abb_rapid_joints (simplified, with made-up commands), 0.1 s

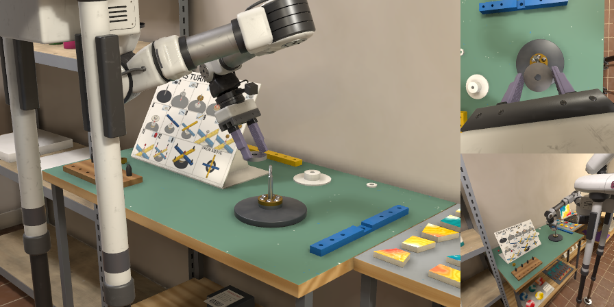R joints 55 109 -103 137 83 -95 -21, 587 -49 151, 10 -49 -87, -98 -20 0, 57. Torso joints 688. Base. Camera -483 -1117 603, 65 70 -29, 73 -68 -2
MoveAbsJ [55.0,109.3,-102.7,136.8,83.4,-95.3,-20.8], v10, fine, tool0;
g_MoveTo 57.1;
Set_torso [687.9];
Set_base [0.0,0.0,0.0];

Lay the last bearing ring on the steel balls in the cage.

MoveAbsJ [57.5,109.6,-102.7,136.7,82.7,-94.7,-22.8], v100, fine, tool0;
g_MoveTo 44.9;
Set_base [-0.1,0.0,0.0];
